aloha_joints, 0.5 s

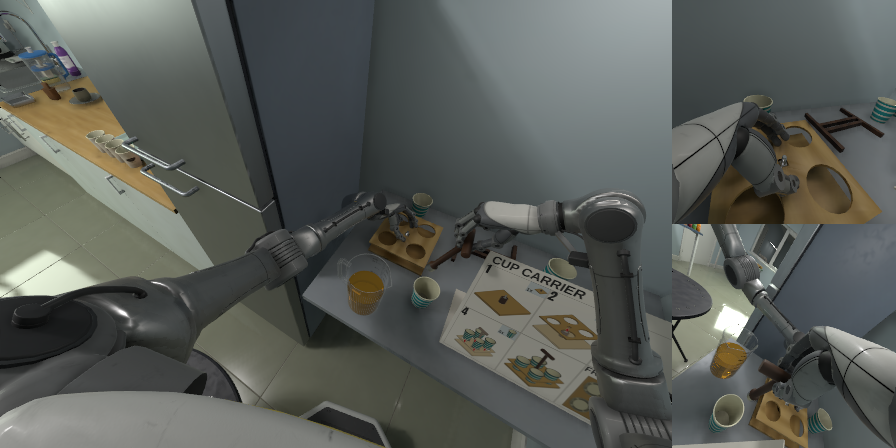R joints 25 28 -5 120 76 -92 -28, 559 -160 293, 5 25 -97, 23 94 25, 9, tips 16 38 134, 25 62 135, 7 63 135, -11 46 60. L joints 46 7 -32 48 72 -38 2, 752 -48 73, -17 -65 -74, -94 32 -6, 56, tips 13 -15 134, 26 -87 135, 7 -86 135, -11 -44 71. Torso joints 873. Base. Head 17 49. Camera 129 22 769, 63 20 -75, 30 -95 0
[0.807, 0.130, -0.556, 0.831, 1.261, -0.671, 0.028, 0.54, 0.013, -0.015, 0.134, 0.026, -0.087, 0.135, 0.007, -0.086, 0.135, -0.011, -0.044, 0.071, 0.435, 0.497, -0.083, 2.089, 1.333, -1.604, -0.490, 0.08, 0.016, 0.038, 0.134, 0.025, 0.062, 0.135, 0.007, 0.063, 0.135, -0.011, 0.046, 0.060, 0.873, 0.000, 0.000, 0.000, 0.302, 0.850]

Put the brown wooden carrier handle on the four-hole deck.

[0.802, 0.128, -0.555, 0.824, 1.269, -0.665, 0.010, 0.57, 0.012, -0.012, 0.135, 0.026, -0.087, 0.135, 0.006, -0.088, 0.136, -0.011, -0.044, 0.071, 0.719, 0.384, -0.286, 1.686, 1.135, -1.555, -0.544, 0.00, 0.015, 0.049, 0.131, 0.024, 0.057, 0.133, 0.006, 0.058, 0.132, -0.011, 0.046, 0.061, 0.873, 0.000, 0.000, 0.000, 0.303, 0.850]
